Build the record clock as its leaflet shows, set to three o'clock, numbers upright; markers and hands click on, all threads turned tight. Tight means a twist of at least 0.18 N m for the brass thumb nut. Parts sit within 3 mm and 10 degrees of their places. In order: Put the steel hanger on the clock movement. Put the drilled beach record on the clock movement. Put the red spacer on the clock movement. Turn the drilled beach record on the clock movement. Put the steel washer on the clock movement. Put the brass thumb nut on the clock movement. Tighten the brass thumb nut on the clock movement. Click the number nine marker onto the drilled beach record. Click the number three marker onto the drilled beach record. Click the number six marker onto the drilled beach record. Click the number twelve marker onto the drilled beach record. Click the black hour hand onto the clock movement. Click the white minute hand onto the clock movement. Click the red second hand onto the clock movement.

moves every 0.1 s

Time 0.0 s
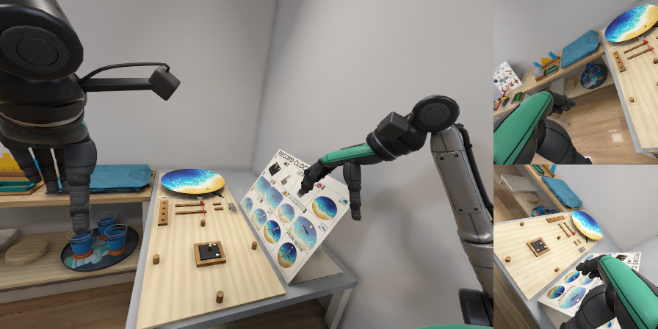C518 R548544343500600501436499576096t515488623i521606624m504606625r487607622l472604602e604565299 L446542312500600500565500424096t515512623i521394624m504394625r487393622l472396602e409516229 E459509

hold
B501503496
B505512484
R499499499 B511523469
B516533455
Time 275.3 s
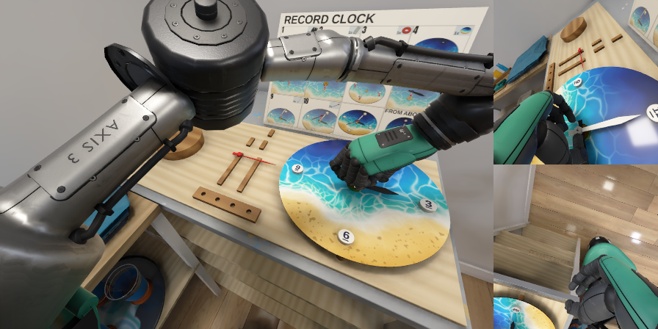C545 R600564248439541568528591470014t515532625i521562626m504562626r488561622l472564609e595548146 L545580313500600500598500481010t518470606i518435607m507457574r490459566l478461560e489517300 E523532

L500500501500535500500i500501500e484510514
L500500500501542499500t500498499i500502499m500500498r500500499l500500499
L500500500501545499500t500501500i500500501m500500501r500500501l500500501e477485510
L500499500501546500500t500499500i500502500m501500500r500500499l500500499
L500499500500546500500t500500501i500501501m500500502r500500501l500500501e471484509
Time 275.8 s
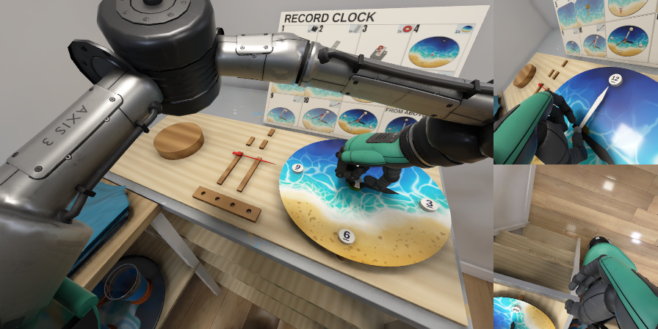C545 R600564247439541568528591470014t515532625i521562626m504562626r488561622l472564609e595548146 L545580313500600500553500415007t518469606i518437608m506457574r490460566l479461559e477514306 E523532

L499499500500546500500t500499500i500502499m500499500
L499499500500546500500t500496499i500504499m500500498r500499498l500500498
L499500500500543500500t500499500i500501500m500499500r500499500l501500500
L500499501500538499500t500498499i500502499m500500499r500500499l501500499
L500500501500529499500t500502501i500499501m500500502r500500502l500500501
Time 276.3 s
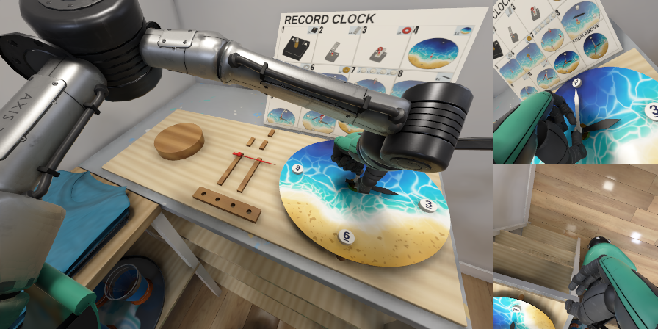C545 R600564248439541568528591470014t515532625i521562626m504562626r488561622l472564609e595548146 L545580313500600500473500404003t518466606i518439607m506456573r490459565l479461559e459512312 E523532

L500500500500519500500
L500500500500510500500r500500501
hold
hold
hold
L499501501
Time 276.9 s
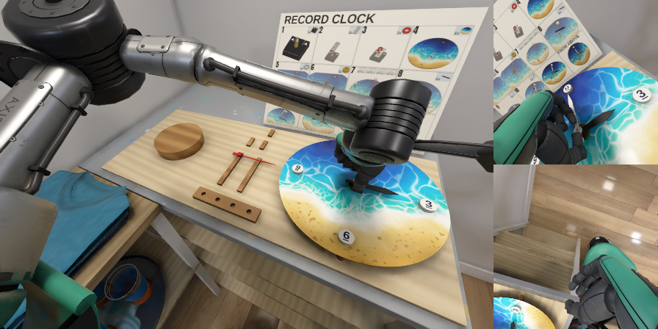C545 R600564248439541568528591470014t515532625i521562626m504562626r488561622l472564609e595548146 L545580313500600500456500410005t518468606i518439608m506457574r490460566l478461559e454513313 E523532

L499503501
L500504501
L500503500
L500501500
hold
hold
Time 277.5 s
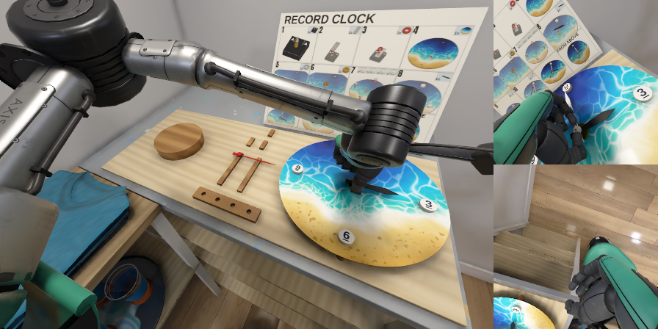C545 R600564248439541568528591470014t515532625i521562626m504562626r488561622l472564609e595548146 L545582314500600500456500410005t518468606i518439608m506457574r490460566l478461559e454514313 E523532

L500503500
L500506500
L500508500
L500510500
L500512500t500500501
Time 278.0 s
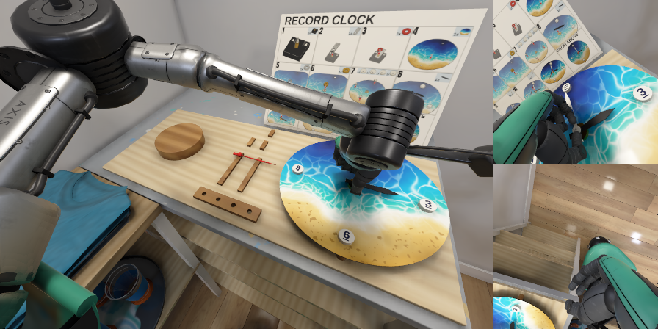C545 R600564248439541568528591470014t515532625i521562626m504562626r488561622l472564609e595548147 L546582314501600501456501410005t517467605i518439607m506457574r490460566l478461559e454515314 E523532

L500514500
Li499500501
Li499500502
Lt501499501i500501501
Lt501497500i500503500m500500498r500500498l501500498
hold
L500510501t501499501i500501501
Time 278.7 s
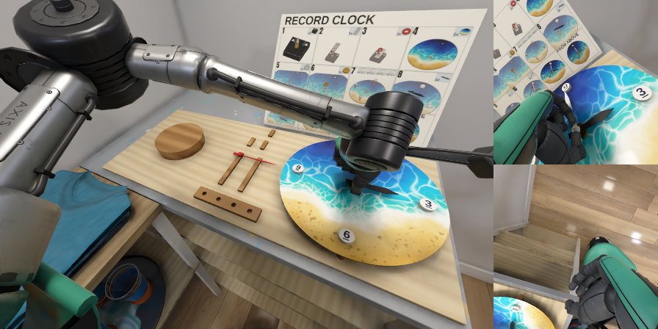C545 R600564248439541568528591470014t515532625i521562626m504562626r488561622l472564609e595548147 L546583314501600501456501410004t517467604i518439606m506457573r490460565l479461558e454515314 E523532

L500506501t501503502i500498502m500500501r500500501l500500501
L500502501t501505503i499496502r500500502l500500502
L500498501t501505503i499495502e499495499
L500490500t501505502i499494502e499493498
L498483500t500504501e495491498
